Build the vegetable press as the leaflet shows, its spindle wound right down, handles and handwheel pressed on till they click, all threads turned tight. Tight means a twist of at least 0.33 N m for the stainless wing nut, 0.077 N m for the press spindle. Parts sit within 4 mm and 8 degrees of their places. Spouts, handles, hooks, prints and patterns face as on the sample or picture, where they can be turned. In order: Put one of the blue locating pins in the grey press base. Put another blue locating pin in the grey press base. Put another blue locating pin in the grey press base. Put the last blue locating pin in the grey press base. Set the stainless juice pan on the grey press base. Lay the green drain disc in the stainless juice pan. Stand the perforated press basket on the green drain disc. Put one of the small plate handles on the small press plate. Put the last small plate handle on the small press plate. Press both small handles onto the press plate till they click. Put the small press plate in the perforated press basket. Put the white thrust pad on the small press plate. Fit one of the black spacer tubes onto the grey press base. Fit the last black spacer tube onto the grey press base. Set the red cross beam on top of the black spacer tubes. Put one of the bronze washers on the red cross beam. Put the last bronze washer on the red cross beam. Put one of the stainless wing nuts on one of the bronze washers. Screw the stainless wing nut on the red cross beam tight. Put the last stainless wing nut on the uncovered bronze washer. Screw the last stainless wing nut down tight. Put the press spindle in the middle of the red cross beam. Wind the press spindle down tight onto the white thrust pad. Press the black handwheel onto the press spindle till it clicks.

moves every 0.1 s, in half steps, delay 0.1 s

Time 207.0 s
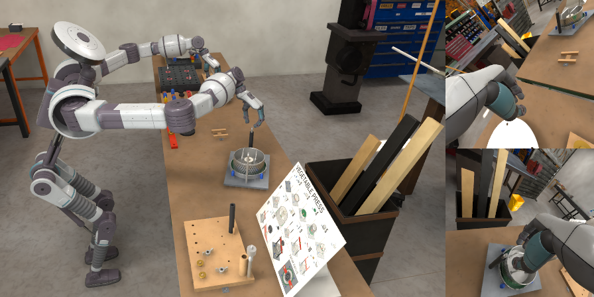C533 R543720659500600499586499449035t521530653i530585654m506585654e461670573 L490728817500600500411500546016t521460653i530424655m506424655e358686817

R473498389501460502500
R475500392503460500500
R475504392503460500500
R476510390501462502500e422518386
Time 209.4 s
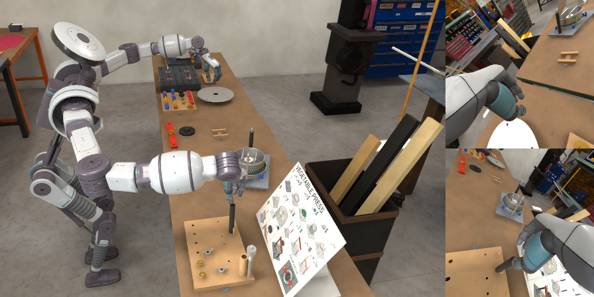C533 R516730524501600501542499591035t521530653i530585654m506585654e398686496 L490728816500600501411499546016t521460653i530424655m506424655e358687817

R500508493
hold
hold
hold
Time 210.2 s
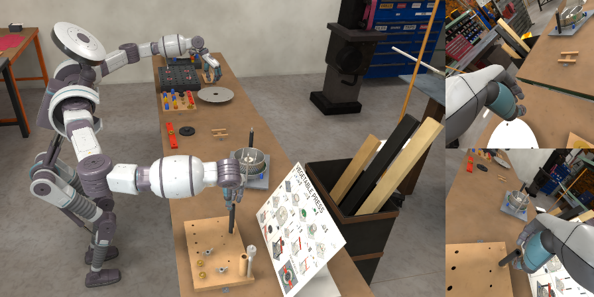C533 R515735522500600500539500592035t521530653i530585654m506585654e398687497 L490728816500600501411499546016t521460653i530424655m506424655e358687817

R500518500t500505500i500496500m500496500
R500508500
Rt500505500i500496500m500496500
Rt500504500i500496500m500496500
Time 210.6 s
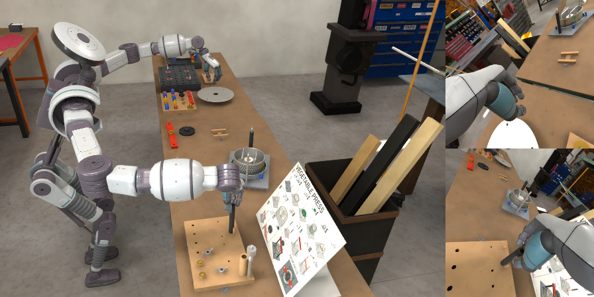C533 R515739522500600500539500592028t522534653i530582654m506582654e398687496 L490728816500600501411499546016t521460653i530424655m506424655e358687817

Ri500496500m500496500
Rt500504500i500496500m500496500
Rt500504500i500496500m500496500
Ri500496500m500496500
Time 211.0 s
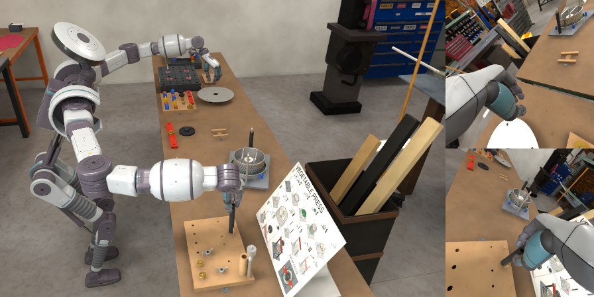C533 R515739522500600500539500592019t522538653i530578654m506577654e398687496 L490728816500600501411499546016t521460653i530424655m506424655e358687817

Rt499504500i500495500m500495500
Rt499500500i500499500m500501500
Rt500506498i500498499m500500499
Rt501511497i500496498m500498499
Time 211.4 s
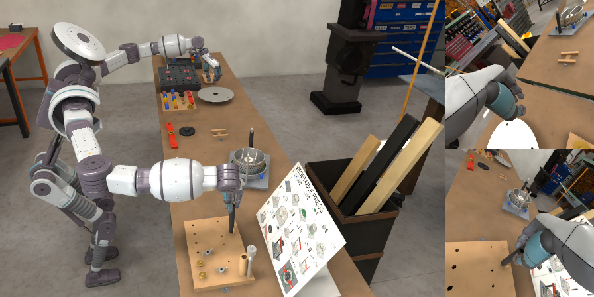C533 R515739522500600500539500592015t521539654i530574655m506574655e398687496 L490728817500600501411499546016t521460653i530424655m506424655e358687817

R500498500t502513496i500493497m500496498
R500482500m500495498
R500462500i500493498m500495498
R500444500
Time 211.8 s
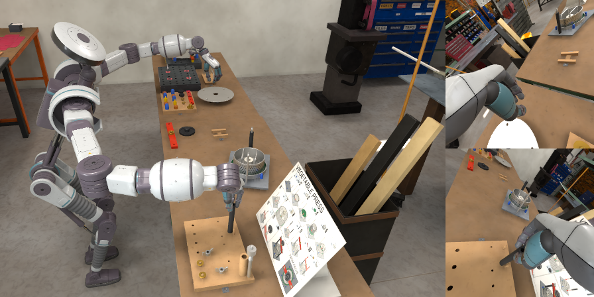C533 R515738522500600500539500592012t522542653i530574654m506575654e398687496 L490728816500600501411499546016t521460653i530424655m506424655e358687817

R500434503i499493498
R504440512
R507452527
R515454553
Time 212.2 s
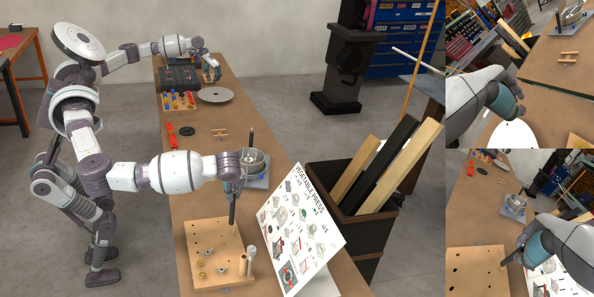C533 R515725523500600500539500592012t522542653i530574654m505575654e399686497 L490728816500600501411499546016t521460653i530424655m506424655e358687817

R522450575
R526450592
R527454596
R525454598e541486523
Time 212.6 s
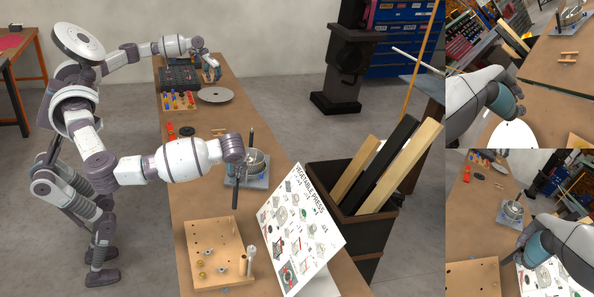C533 R519715537500600500539500592012t522542653i530574654m505575654e405685500 L490728816500600501411499546016t521460653i530424655m506424655e358687817

R527456596e542484524
R528456598e544484528
R526462599e550488533
R527456601e546486534
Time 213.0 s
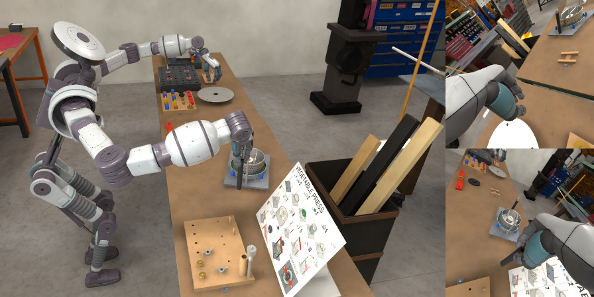C533 R524706557500600499539501592012t522542653i530574654m505575654e414682506 L490728816499600501411499546016t521460653i530424655m506424655e358687817

R526458599e548484537
R526462599e552484542
R526462599e550482543
R527464601
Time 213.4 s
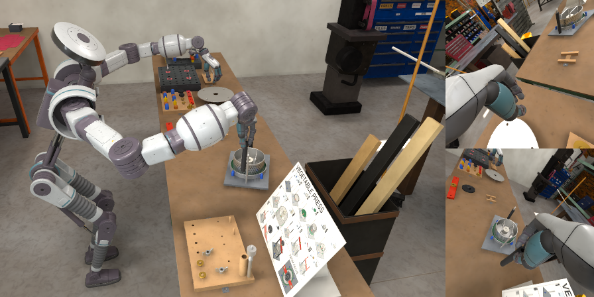C533 R529698578500600499539501592012t522542653i530574654m505575654e424679514 L490728816500600501411499546016t521460653i530424655m506424655e358687817

R526468599
R525476590
R520488574
R512504545
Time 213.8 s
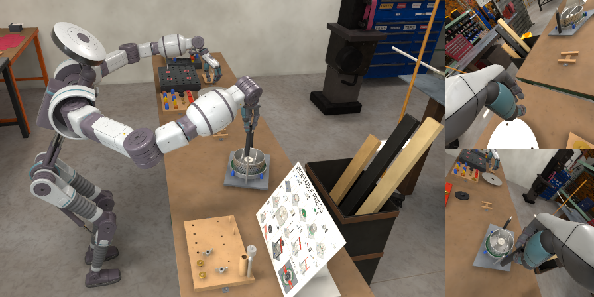C533 R534691599500600499539501592012t522542653i530574654m505575654e435675525 L490728817500600501411499546016t521460653i530424655m506424655e358687817

R504514519
R500512503
hold
R500500500
